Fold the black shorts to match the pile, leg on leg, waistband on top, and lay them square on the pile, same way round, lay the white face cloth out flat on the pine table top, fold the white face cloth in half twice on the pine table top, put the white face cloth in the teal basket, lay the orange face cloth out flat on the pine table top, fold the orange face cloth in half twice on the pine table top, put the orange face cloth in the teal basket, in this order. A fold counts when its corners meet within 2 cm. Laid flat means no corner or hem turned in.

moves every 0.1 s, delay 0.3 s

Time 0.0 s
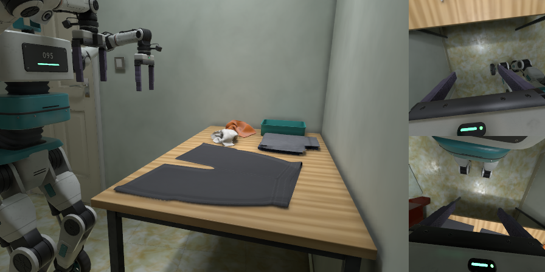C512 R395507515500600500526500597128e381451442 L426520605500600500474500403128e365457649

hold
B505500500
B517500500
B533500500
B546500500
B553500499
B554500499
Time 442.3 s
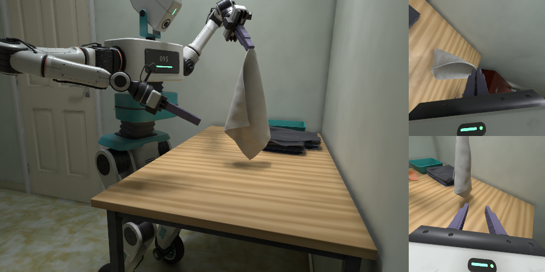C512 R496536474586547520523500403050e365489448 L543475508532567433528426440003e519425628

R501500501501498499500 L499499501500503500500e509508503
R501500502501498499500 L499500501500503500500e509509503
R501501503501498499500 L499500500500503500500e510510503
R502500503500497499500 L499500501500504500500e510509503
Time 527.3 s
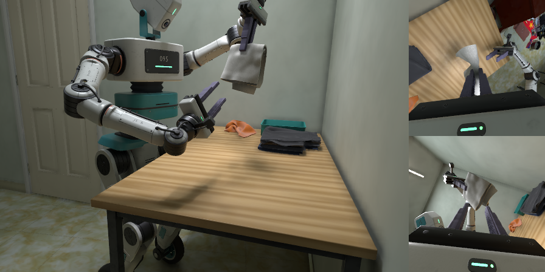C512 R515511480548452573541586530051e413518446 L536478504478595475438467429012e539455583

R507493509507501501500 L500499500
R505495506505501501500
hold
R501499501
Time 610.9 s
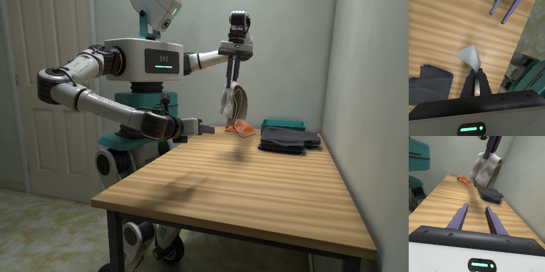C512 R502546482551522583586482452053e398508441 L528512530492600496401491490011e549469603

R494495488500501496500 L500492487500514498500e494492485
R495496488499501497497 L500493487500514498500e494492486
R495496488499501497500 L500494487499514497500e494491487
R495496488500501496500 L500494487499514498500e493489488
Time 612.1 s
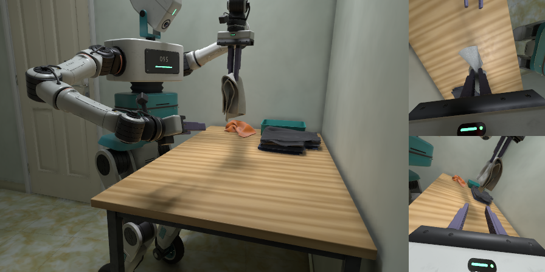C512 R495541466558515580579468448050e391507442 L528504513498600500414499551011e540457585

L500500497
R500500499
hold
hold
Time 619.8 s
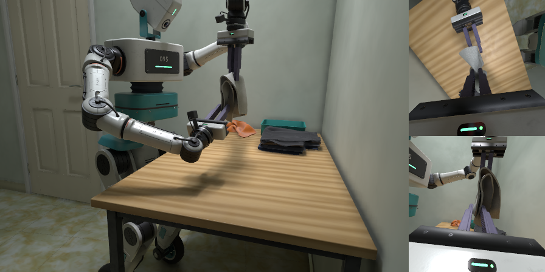C512 R520527502542461582589500455014e421529453 L528504510500600500420500560011e539457581

R503500499
R502500500
R501500500
hold
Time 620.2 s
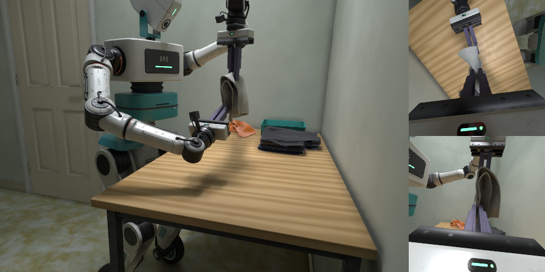C512 R522528501541461582589500455006e423529454 L528504509500600500420500560011e539457581

hold
hold
hold
hold
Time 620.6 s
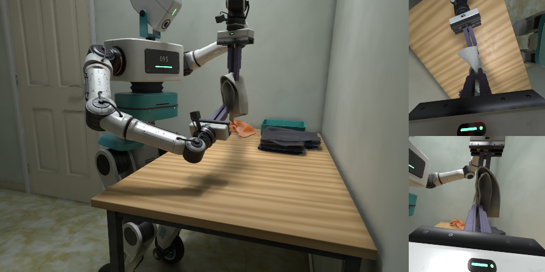C512 R522527501541461582589500455006e424529454 L528504509500600500420500560011e539457581

hold
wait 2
R499499501501500502500e498496497
R498498502501499504500 L500499500
R496496503501498506500 L500498500
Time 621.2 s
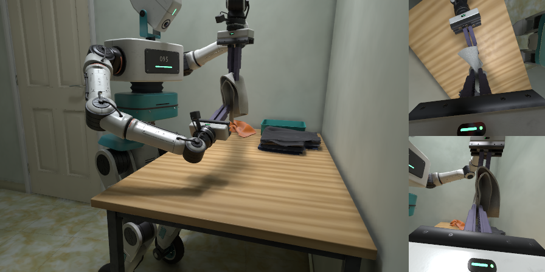C512 R522527501541461582589500455006e424529454 L528504510500600500420500560011e539457581

R494494504502498509500 L500498500
R493493505502498512500 L500497500
R492493505502497513500 L500497500
R493492505502497513500 L500497499
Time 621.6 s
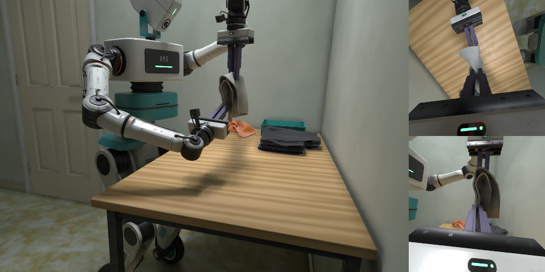C512 R521526502543463582590507457006e422527452 L529503510500600500420500560011e539457581

R493491505502497513500 L501497499e497493501
R493491505503497513500 L501497500e496491502
R493490504503497513500 L500497500e497493502
R494490504502496513500 Le498495501
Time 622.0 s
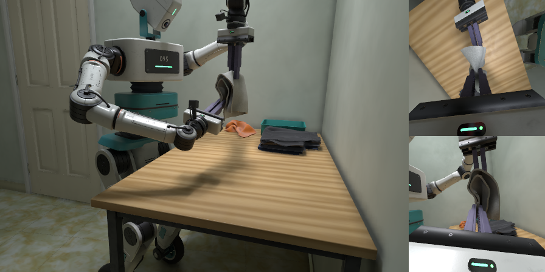C512 R518523504546469583588526461006e415522448 L529502509500600500420500560011e538456581

R494490504502497513500 L500498500
R494491504503498514500 L501497500
R494490503503499514500 L501497499
R495489503503500513500 L501497499499500499500
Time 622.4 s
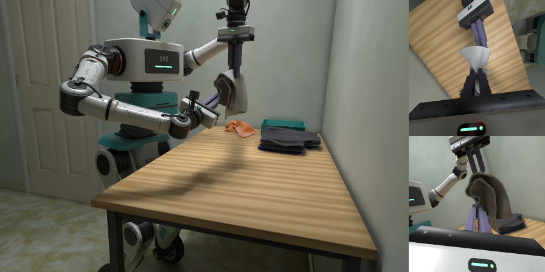C512 R515518506548475584583544466006e411516445 L529501509500600500420500560011e537453581

R495489504503500513500 L501497499
R495489504503500514500 L501497499499500499500
R495489503502500514500 L501498499499500499500
R495489502502500513500 L501498499499501498500
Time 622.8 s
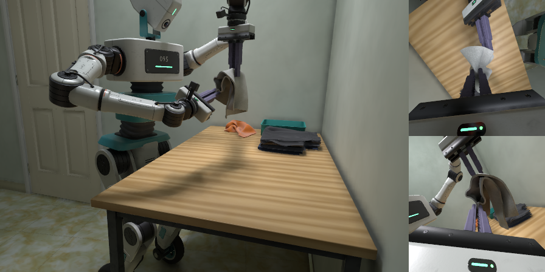C512 R513514508552481583572562469006e406510442 L529500509501600499420501560011e537453581

R496488502503500513500 L501497500
R497489502503500514500e494478496 L501498500499500499500
R497488502502500514500e496479497 L501499499
R498488502502501513500e494483498 L501499499499500499500
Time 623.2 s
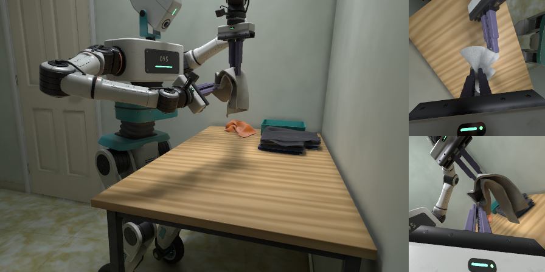C512 R511509509555489583558577472006e401503440 L530499509503600498420504560011e536452582

R499489501502502513500e493481498
R499489500502502514500 L501500500499500499500
R500488500502503514500 L501501500499500499500
R500488500502503513500 L501501499499500498500
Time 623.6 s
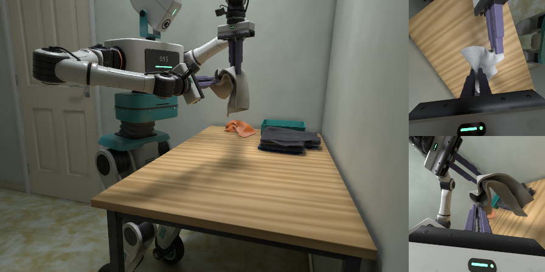C512 R510504510558497582540588475006e399495439 L530498508504600497420505560011e536452582

R500489500502503513500
R500490500502503512500 L501501500499500499500
R500492500501502510500 L501502500
R500494501501502508500
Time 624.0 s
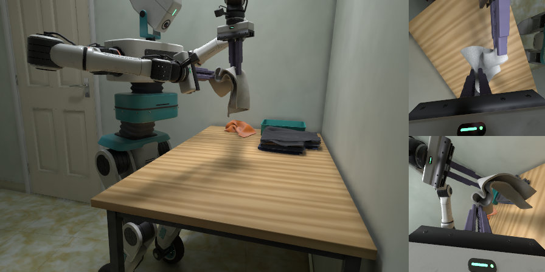C512 R509499510561506579520595477006e396486438 L530499508506600496420507560011e536452583

R500496501500501505500 L500501500500500499500
R499498500
R500499500500500501500
hold
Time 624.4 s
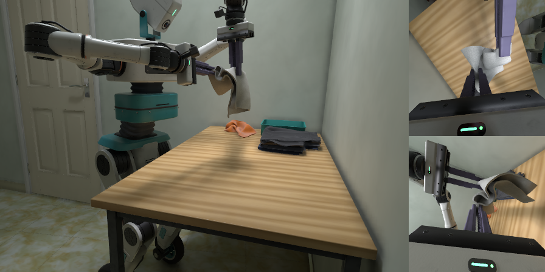C512 R509496510562513577506597478006e395479439 L531499508506600495420508560011e537452583

R500500500
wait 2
L502500498500500500510
L504500497500500500514
L504500497
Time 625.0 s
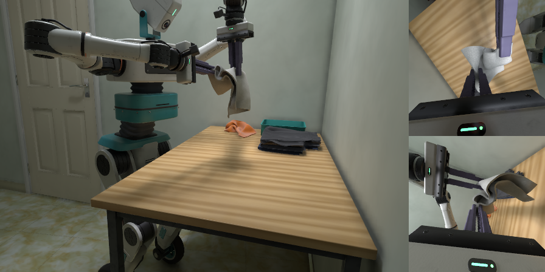C512 R509495510562514577505597478006e395478439 L531499508507600495420509560011e537452583

L504499497500500500526
L504499497
L505499496500500500513
L505500496
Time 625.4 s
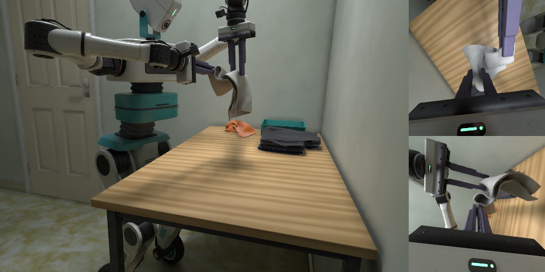C512 R509495510562514577505597478006e395478439 L532499507507600495420508560035e536452582

L504500497
hold
hold
hold
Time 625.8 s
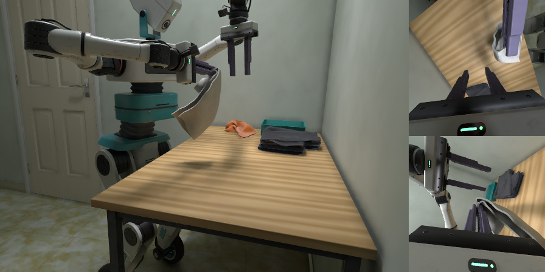C512 R509495510562514577505597478006e395478439 L534499505507600495420508560050e536452581

L501499500
L502497502498500501500
L504494505497500503500
L507491509496500506500
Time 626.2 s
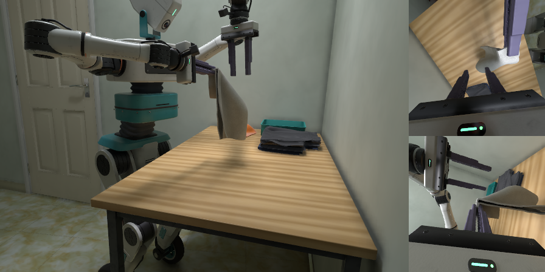C512 R509495510562514577505597478006e395478439 L534499505507600495420508560050e536453580

L509488512495501508500
L511487515494501510500e511502524
L511488517493501511500
L509492518491500511500
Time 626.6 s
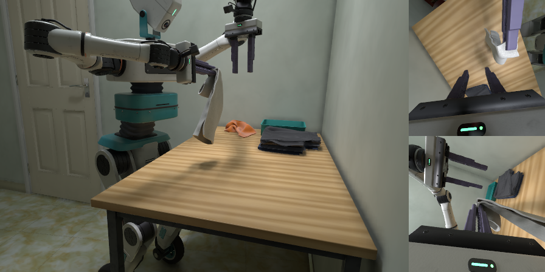C512 R509495510562514577505597478006e395478439 L537496508501600490420506559050e538453584

L506497519490500510503
L505499519489500509500
L505500519489500508504
L505501519489500508500
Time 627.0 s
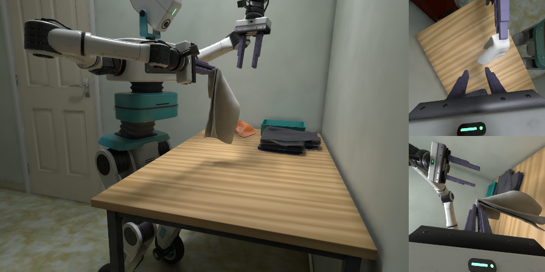C512 R509495510562514577505597478006e395478439 L541492515485596478420501560050e544456596

L504502519489500509500
L504503519489500509500
L504504520489501509503
L504506520489501508500
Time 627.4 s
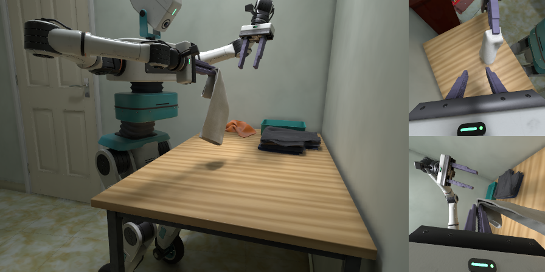C512 R509495510562514577505597478006e395478439 L543492524473589462420501560054e549464613

L504508519489500508500
L504510519489500509500e492519536
L504511519489500509500
L503512517490500507500
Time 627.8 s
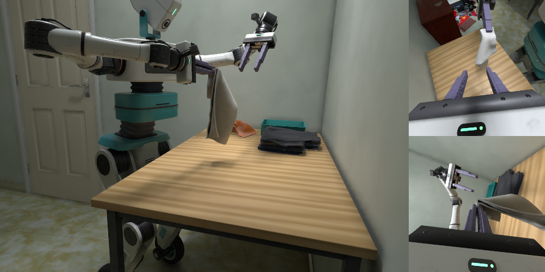C512 R509495510562514577505597478006e395478439 L545494532462577448420501560057e549475629

L502512514492500506503
L502509510494500505500
L501507507496500503500
L500504504
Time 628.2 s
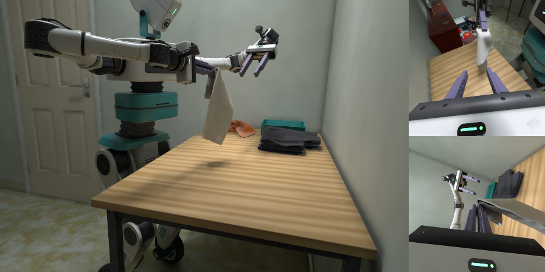C512 R509495510562514577505597478006e395478439 L547499540454563437420501559057e545483643

hold
hold
L500500500500500501500
hold
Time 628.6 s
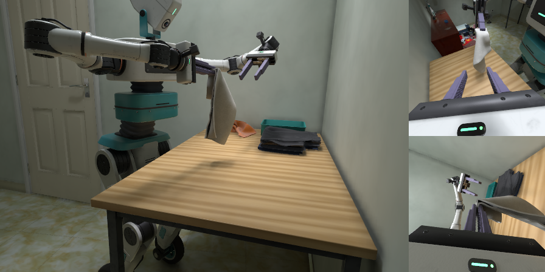C512 R509495510562514577505597478006e395478439 L547501543452558434420501559060e543486649

hold
hold
hold
hold
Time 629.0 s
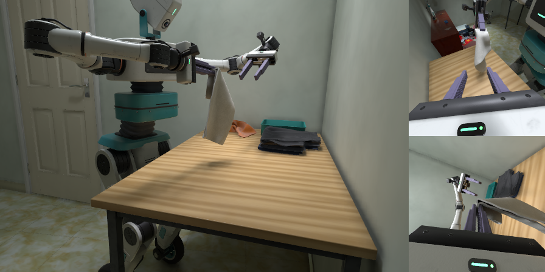C512 R509495510562514577505597478006e395478439 L547501543451557434420500559060e543486648

hold
hold
hold
hold
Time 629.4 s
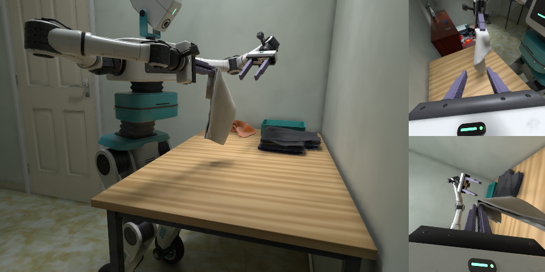C512 R509495510562514577505597478006e395478439 L547501543451557434420500559060e543486648

hold
hold
hold
hold
